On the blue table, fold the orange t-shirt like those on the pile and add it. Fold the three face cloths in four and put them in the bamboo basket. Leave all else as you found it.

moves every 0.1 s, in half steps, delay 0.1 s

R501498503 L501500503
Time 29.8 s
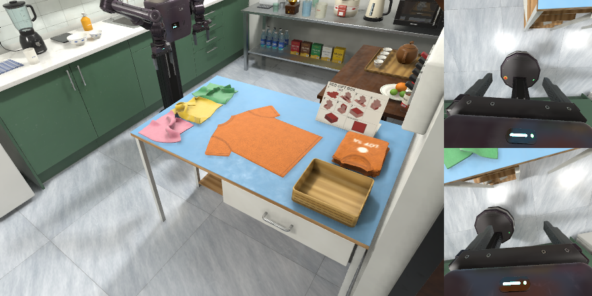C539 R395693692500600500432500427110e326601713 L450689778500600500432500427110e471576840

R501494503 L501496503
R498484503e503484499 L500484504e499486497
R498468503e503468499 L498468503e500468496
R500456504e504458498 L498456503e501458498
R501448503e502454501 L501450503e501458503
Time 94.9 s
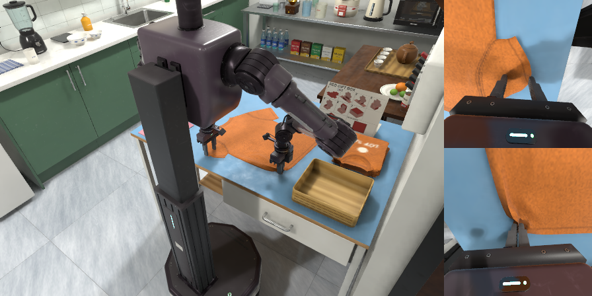C539 R550734484500600500566500575003e575637418 L471734525500600500434500425046e409635563

hold
L498502499
L500504500
L498504499
L498504499
hold
L500504500500500500493
hold
L502502501500500500490
L502502504
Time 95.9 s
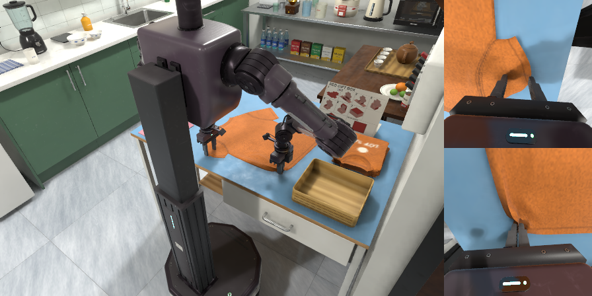C539 R550734484500600500566500575003e575637418 L471734525500600500434500425036e410635563

L502504504500498500493
L502502504
L502502504500500500495
L502504504
L502504504502500501495
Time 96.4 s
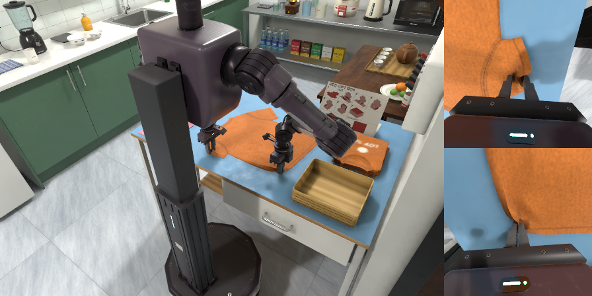C539 R550734484500600500566500575003e575637418 L472734526500600499434500425024e410635563

L502504504
L502504504500500500495
L501504506
L501504506500500500495
L501504506
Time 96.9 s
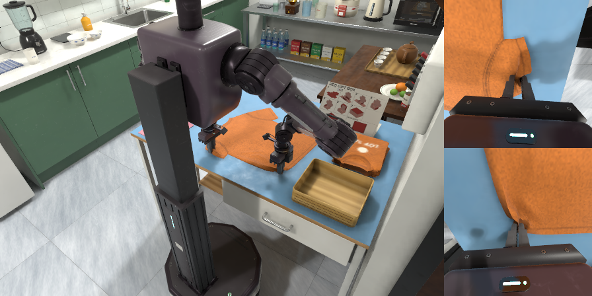C539 R550734484500600500566500575003e575637418 L473734527500600499434500425009e411635564

L502504504502500501497
L502504504
L502504504
L501504506
L501504506
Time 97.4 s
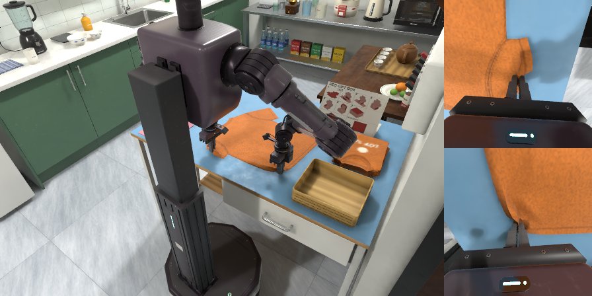C539 R550734484500600500566500575003e575637418 L473734527500600500434500425004e411636564

hold
hold
L500502500
hold
L500504500
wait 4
R501500498 L502496504
R502496501 L505488508
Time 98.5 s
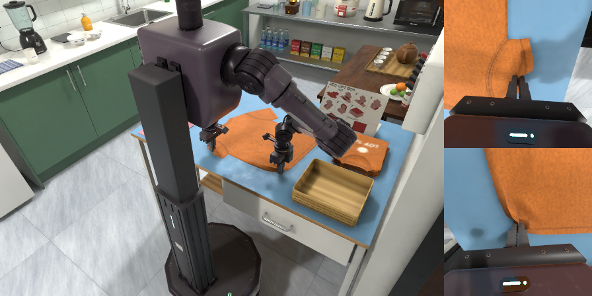C539 R550734484500600500566500575003e575637418 L474734528500600500434500425004e412636564

R503492502 L510478511
R502488504 L512470512
R504486505 L514468516
R504486505 L515466518
R506486506 L516466519
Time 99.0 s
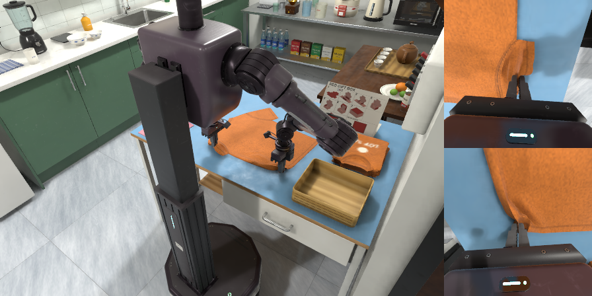C539 R551731485500600500566500575003e575636418 L477728531500600500434500425004e413635565

R507488507 L518468520
R506488506 L520470522
R506488506 L520470522
R507488507 L519470523e519482519
R509486508 L520470524e526474526
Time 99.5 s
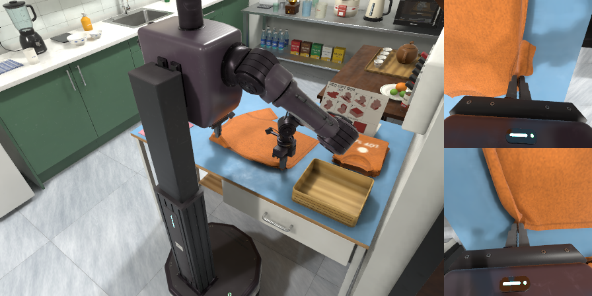C539 R553728487500600500566500575003e576636420 L482719537500600500434500425004e416633568

R509486508 L522470525e526472526
R507488507 L522472525500500500500e527470524
R506490509 L523474528e526470523
R508492510 L524480526e525472520
R509494508 L524486526e527474517
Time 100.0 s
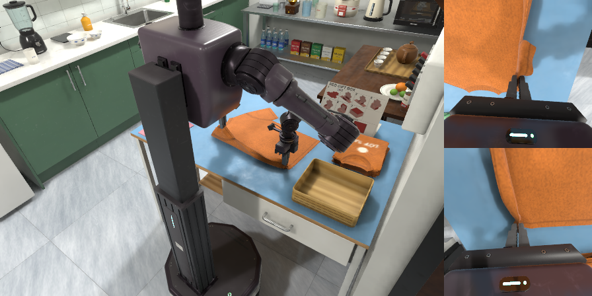C539 R556725490500600500566500575003e577635422 L489711546500600500434500425004e424623575

R509496508 L524494526e526476516
R509500508 L523504528e527478514
R509504508 L523512528e527482510
R508506510 L524518526e523492505
R508506510 L524522526
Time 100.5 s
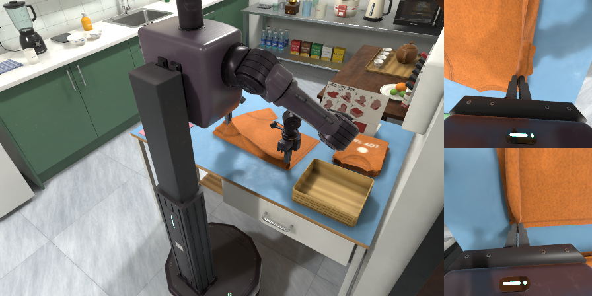C539 R559725493500600499566500575003e577635424 L496711553500600500434500425004e431618578

R507508507 L522526525
R507508507 L521528527
R507510507 L520528524
R507508507 L520528522
R506508506 L518528520
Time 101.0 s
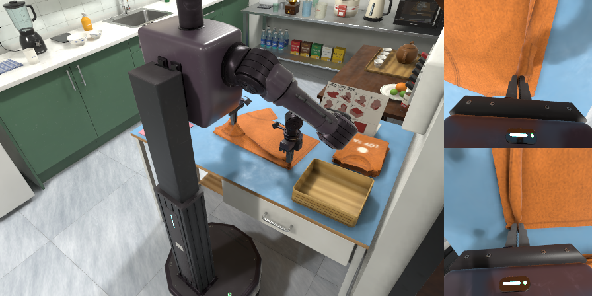C539 R561728495500600499566500575003e577636426 L502719561500600500434500425004e437621577

R505508508 L515528521
R506510506 L516530519
R506510506 L515532518
R504510505 L512528515
R503508502 L510524511
